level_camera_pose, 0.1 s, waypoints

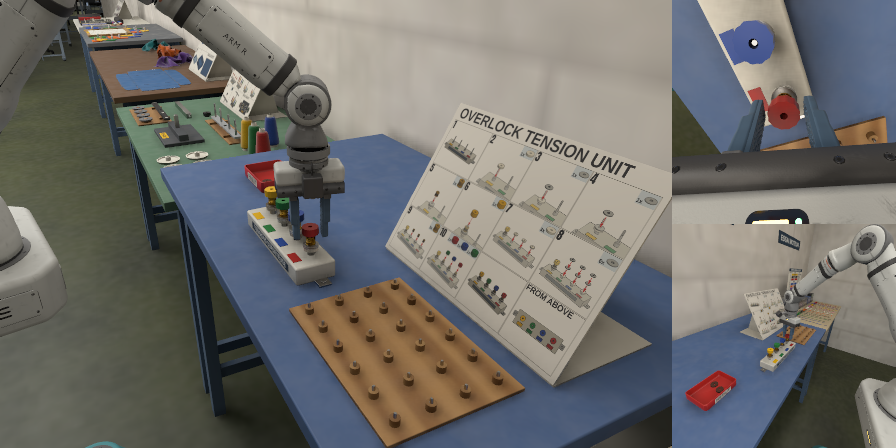R -48 415 823, -1 100 0, 98 1 20, 38. Camera 497, 0 44 90, 100 1 0
R488604456499600500598501520038

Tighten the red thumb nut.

R488604456499600500598501519016
